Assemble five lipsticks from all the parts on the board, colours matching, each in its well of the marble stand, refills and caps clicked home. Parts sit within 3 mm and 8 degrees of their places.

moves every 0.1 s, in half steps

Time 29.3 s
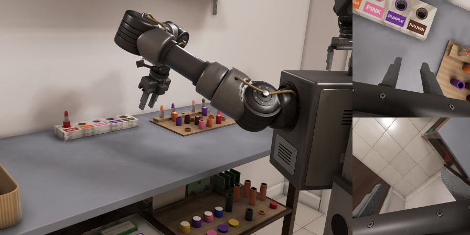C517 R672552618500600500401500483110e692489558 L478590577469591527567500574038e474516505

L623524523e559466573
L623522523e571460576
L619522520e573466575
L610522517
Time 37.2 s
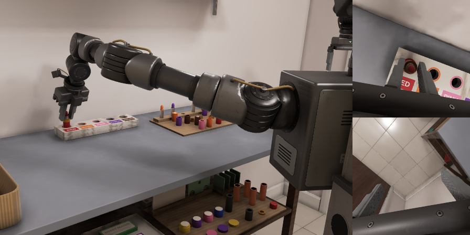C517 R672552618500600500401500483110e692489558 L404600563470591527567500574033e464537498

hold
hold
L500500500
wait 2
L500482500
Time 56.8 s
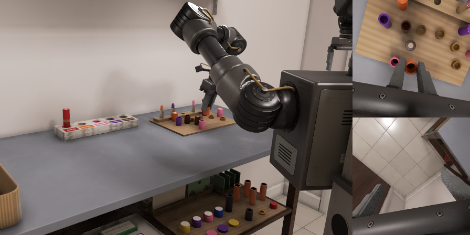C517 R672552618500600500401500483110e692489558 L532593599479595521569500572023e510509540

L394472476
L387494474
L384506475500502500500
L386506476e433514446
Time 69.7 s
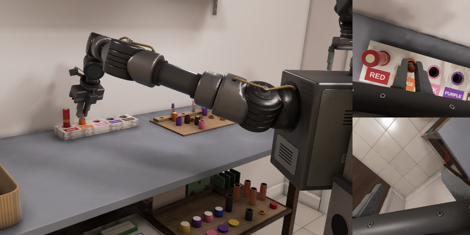C517 R673552617500600500401500483110e692489558 L416599573471591531573501569015e465536499

hold
hold
hold
L498506499
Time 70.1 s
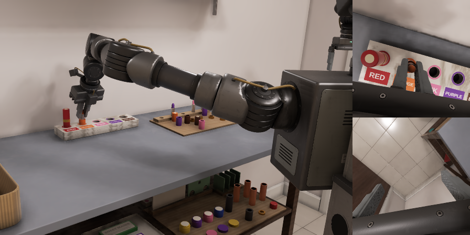C517 R673552617500600500401500483110e692489558 L416600573471591531573500568015e465537499

L500490500
L500488500
L502488501
hold
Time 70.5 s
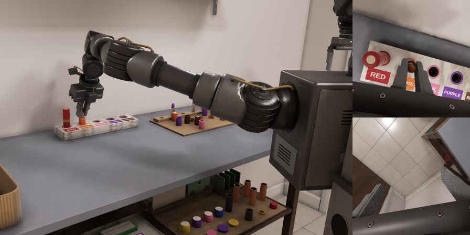C517 R672552618500600500401500483110e692489558 L416598573472591529573500568015e465535500

hold
hold
L502506501
L502510501500500500523
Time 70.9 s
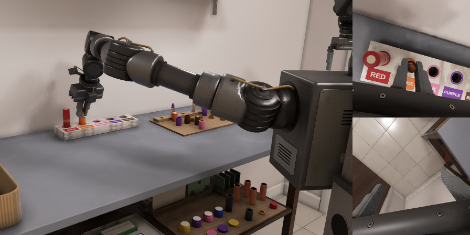C517 R672552618500600500401500483110e692489558 L416599573472591529573500568015e465535500

hold
hold
hold
hold
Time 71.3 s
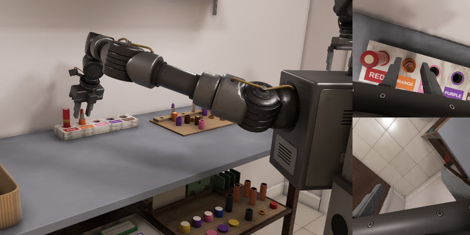C517 R672552618500600500401500483110e692489558 L416600573472591529573500568038e465536500

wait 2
L500494500
L500482500
L504454501
L510428503
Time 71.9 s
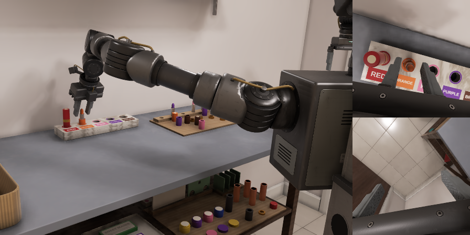C517 R672552618500600500401500483110e692489558 L416596573472591529573500568038e465534500

L529410513
L555410525500502500500
L583438538e519458512
L601472546500504500500e516466509
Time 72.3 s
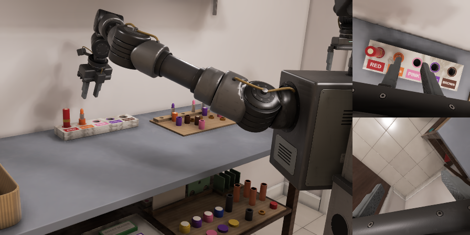C517 R672552618500600500401500483110e692489558 L426580578472591530574500568038e469526503

L608502550e515478513
L612516551e516486524
L612520551500502500500e519490533
L614520552500504500500e526484539
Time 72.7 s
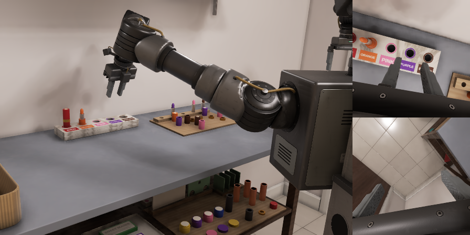C517 R672552618500600500401500483110e692489558 L447582587472591530575500567038e472522507

L614520552e532482545
L612520551501504498500e536484553
L612520551
L612520551
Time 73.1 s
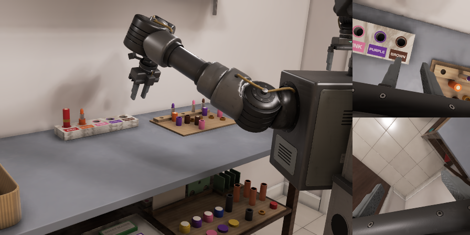C517 R672552618500600500401500483110e692489558 L466585596473591531576500565038e479519517

L612520551500502500500
L612520551500504500500
L613520553e563494567
L614520552e574484565
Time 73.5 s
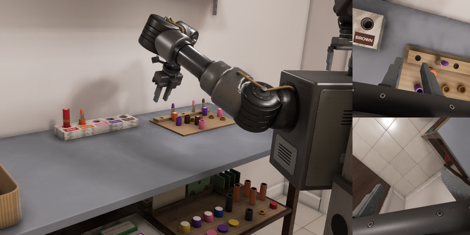C517 R672552618500600500401500483110e692489558 L490590608474591531577500564038e489519530

L612520551501502498500e581484564
L612520551500504500500
L612520551
L610518550500504500500
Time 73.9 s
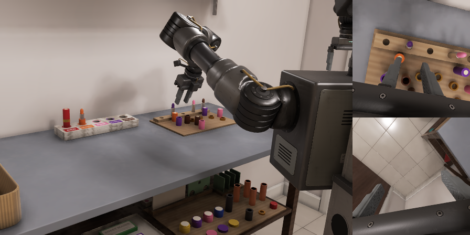C517 R672552618500600500401500483110e692489558 L512594618474591532578501562038e505518542

L603520546
L588520540
L557522526
L528524513
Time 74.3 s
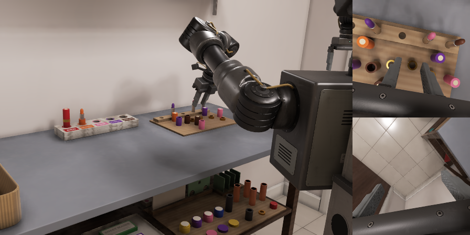C517 R672552618500600500401500483110e692489558 L529598626474591532579501561038e519521551

L507516504
hold
hold
hold
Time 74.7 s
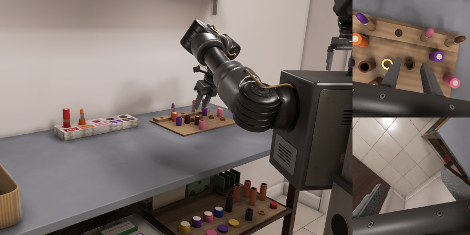C517 R672552618500600500401500483110e692489558 L530600626475591532579500562038e520523552

L500512500
L499528502
L499544502
L499550502
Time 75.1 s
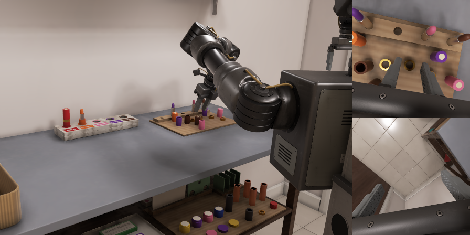C517 R672552618500600500401500483110e692489558 L530603626475591532579500561038e520525553

L501542498
L501530498
hold
hold
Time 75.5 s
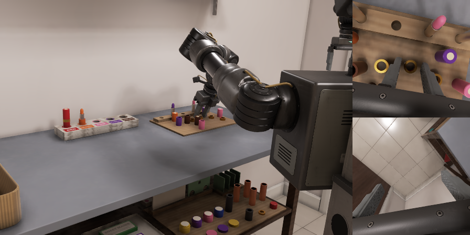C517 R672552618500600500401500483110e692489558 L530611626475591532579500561038e519529554

hold
L500500500500500500463
hold
hold
hold
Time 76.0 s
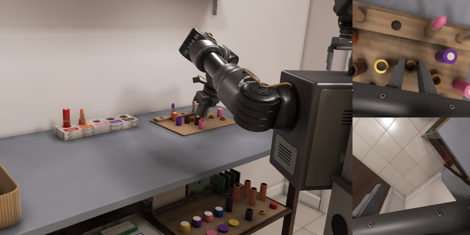C517 R672552618500600500401500483110e692489558 L530611626475591532579500561025e519529554

hold
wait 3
L498482499
L492464498
L467446484e474460475
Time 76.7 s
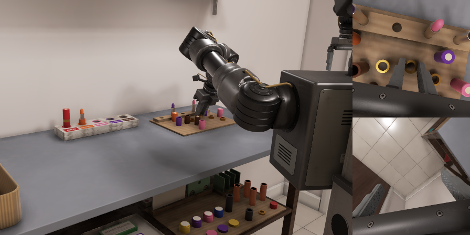C517 R672552618500600500401500483110e692489558 L530608626475591532579500561024e519527554

L440444469e450456460
L411452456500498500500
L398472450
L391482448500496500500
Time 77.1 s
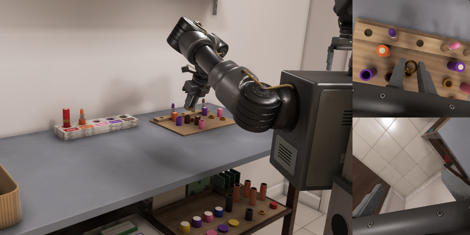C517 R672552618500600500401500483110e692489558 L515599619474591532578500562024e506521545

L389486447
L389484447
L389484445498498499500e429494432
L389482445500496500500e434494430
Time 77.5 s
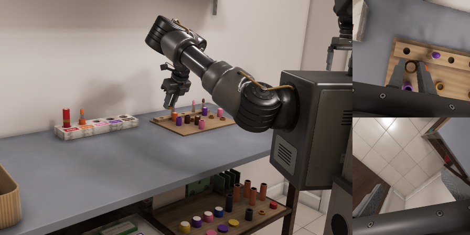C517 R672552618500600500401500483110e692489558 L496597610474591532578500563024e491520532

L391484446500496500500e439498431
L391484446500496500500e443504432
L392484448e449506434
L389484447500496500500e453508433
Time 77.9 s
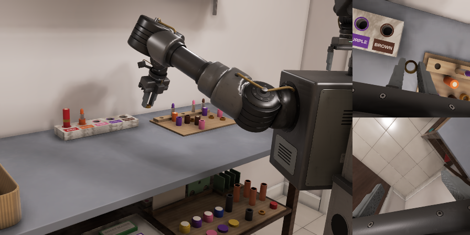C517 R672552618500600500401500483110e692489558 L472593598474591531576500565024e479520518

L391484448
L391484448
L389484447499498502500
L389484445499496502500
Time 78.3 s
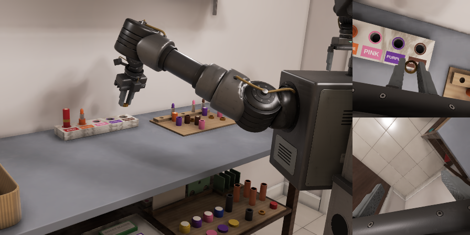C517 R672552618500600500401500483110e692489558 L451590588473591531575500566024e472523506

L391484446
L391482448500496500500
L392484448
L399484453
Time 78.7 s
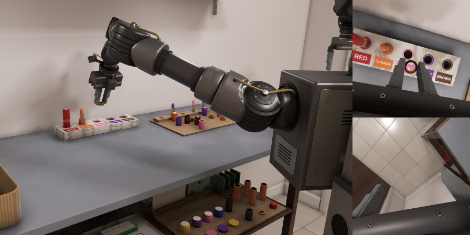C517 R672552618500600500401500483110e692489558 L432588579473591530574500567024e468525499

L415492457499498502500
L442504472
L471514487
L490514497
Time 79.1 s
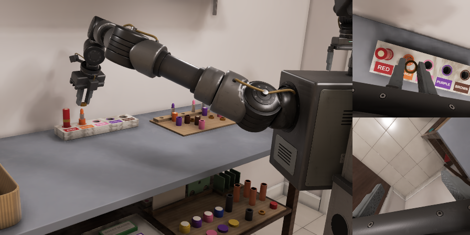C517 R672552618500600500401500483110e692489558 L417587571472591530573500568024e467527498

L498506499
hold
hold
hold
L496502505
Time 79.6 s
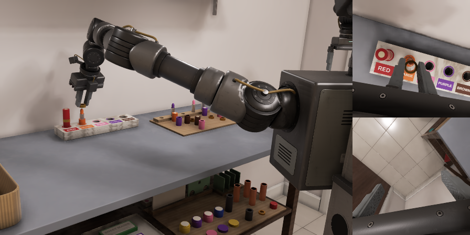C517 R672552618500600500401500483110e692489558 L417588571472591530573500568024e467527498

L495508511502500501500
L495516509506500506500e487526488
L499524504511500512500e474542454
L499526498515500513500
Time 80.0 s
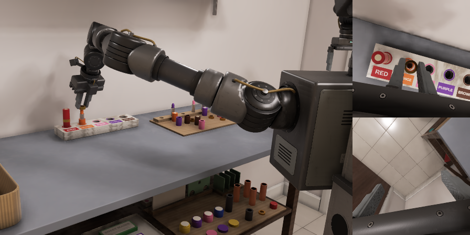C517 R672552618500600500401500483110e692489558 L416591573469589532573501568024e465531496

L501524498515500513500
L502516499512500508500
L504508501
L499502502
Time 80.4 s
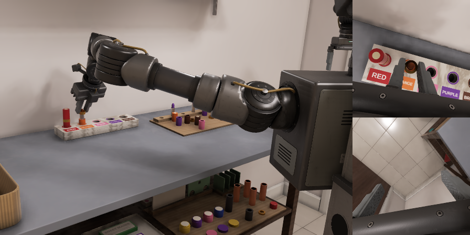C517 R672552618500600500401500483110e692489558 L416595572463584539573500568024e462536488

L497502503498500499500
L498504501490500493500
L500506500483500487500
L502504501485500487500
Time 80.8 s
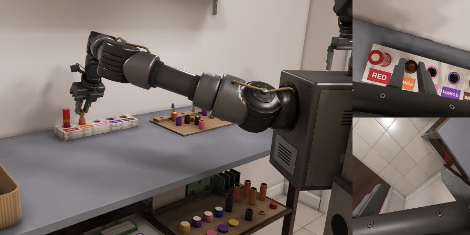C517 R672552618500600500401500483110e692489558 L416596573467588535573500568024e463534493

L502502501
hold
hold
hold
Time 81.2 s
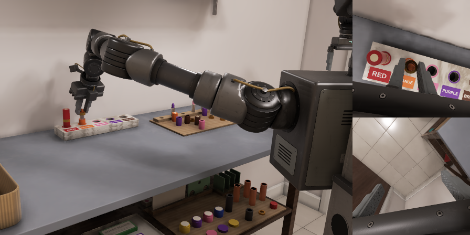C517 R672552618500600500401500483110e692489558 L416596573470590532573500568024e465533497

L500508500499500498500
L502518501495500494500
L502522501
L500518500498500499515
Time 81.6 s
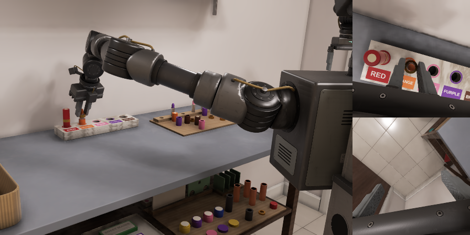C517 R672552618500600500401500483110e692489558 L416599573472591530573500568024e465534499

L500512500
L500504500500500500500
hold
hold
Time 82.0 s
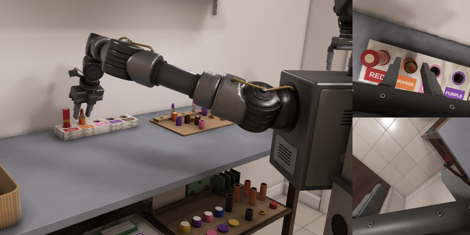C517 R672552618500600500401500483110e692489558 L416600573472591530573500568039e465535499

hold
hold
L501482498
L502460501
L513426506
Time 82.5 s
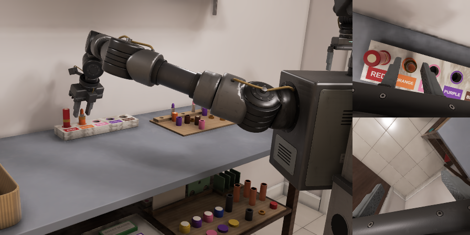C517 R672552618500600500401500483110e692489558 L416597573472591530573500568039e465533499

L528406513500502500500
L555412525
L583438538500502500500
L602476548498502499500
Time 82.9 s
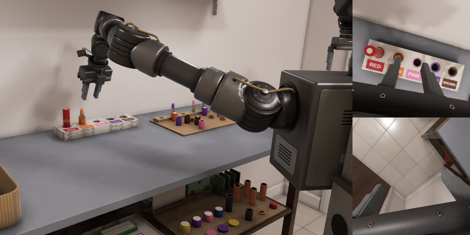C517 R672552618500600500401500483110e692489558 L423583576472591531574500568039e469525502

L608506552498504499500
L611524553e517490528
L611528553e520488531
L611526553500502500500
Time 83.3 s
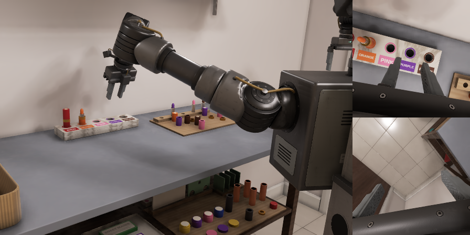C517 R672552618500600500401500483110e692489558 L447584588473591530575500566039e472523507

L611524553500504500500
L611526553
L611526553501504498500e537494555
L611526553e547484558
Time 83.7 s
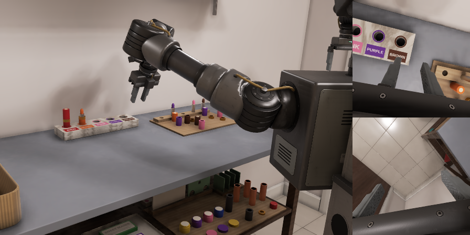C517 R672552618500600500401500483110e692489558 L468589598473591531576501565039e478523517

L612524551501504498500e554482563
L611524553e557490566
L610526550500504500500
L601526547
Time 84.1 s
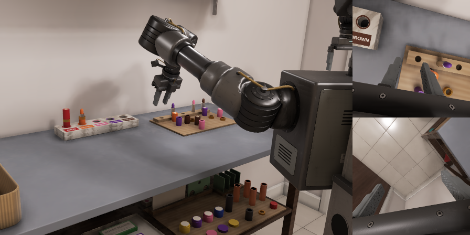C517 R672552618500600500401500483110e692489558 L490594608474591532577500563039e489520530

L586524541
L556524528
L529524513
L510518503
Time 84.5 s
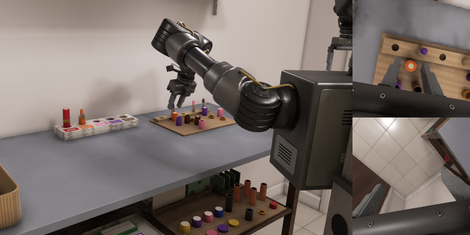C517 R672552618500600500401500483110e692489558 L502599614474591531578501563039e497523539

hold
hold
hold
L500508500
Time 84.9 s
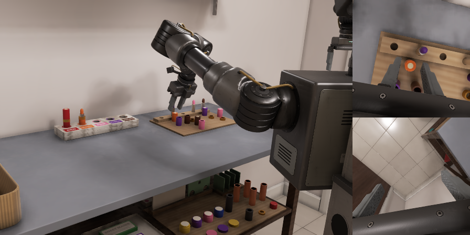C517 R672552618500600500401500483110e692489558 L503600614474591532578500563039e497523539

L499520502
L499532502
L499534502
L500528500
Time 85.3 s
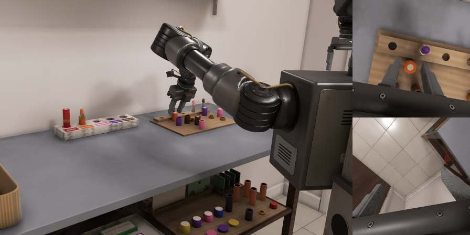C517 R672552618500600500401500483110e692489558 L503605615474591532578500563039e496526540

L501520498
L501510498
hold
L500500500
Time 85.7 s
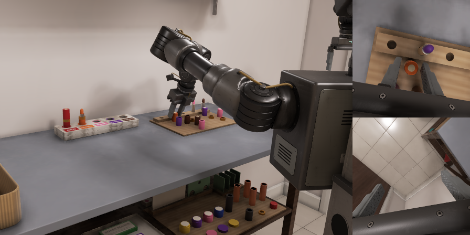C517 R672552618500600500401500483110e692489558 L503608615474591532578500563039e496528540

L500500500500500500462
hold
hold
hold
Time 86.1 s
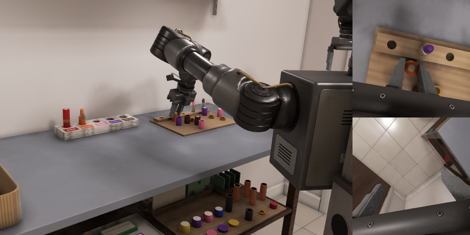C517 R672552618500600500401500483110e692489558 L503608615474591532578500563023e496528540

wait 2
L500484500
L494466498
L472446487
L446438471e469464457
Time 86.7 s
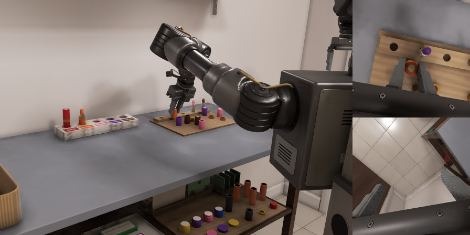C517 R672552618500600500401500483110e692489558 L501603614474591532578500563023e495525538

L419448458500498500500e453470442
L404466452
L395480447500496500500
L395482447
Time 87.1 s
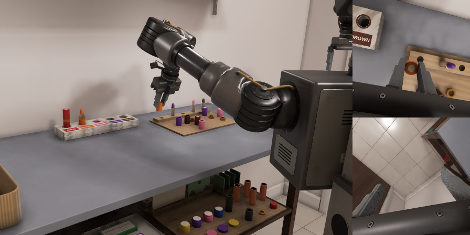C517 R672552618500600500401500483110e692489558 L484595605474591532577500564023e485521526

L397480448500496500500
L397480448
L397478448500496500500
L397480448e468500442
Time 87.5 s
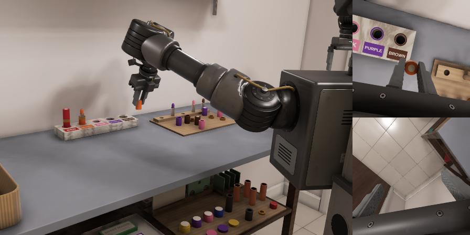C517 R672552618500600500401500483110e692489558 L464591595474591531576500565023e475523514

L396480449
L397480448499498502500
L395478447499496502500
L395480447
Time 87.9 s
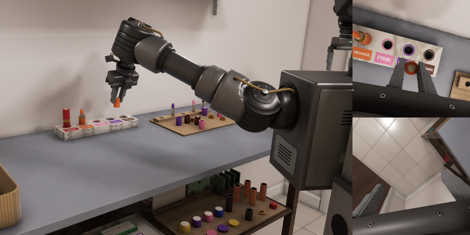C517 R672552618500600500401500483110e692489558 L446587586473591531575500566023e470524504

L396480449500496500500
L399482448
L410484454
L422488460499498502500
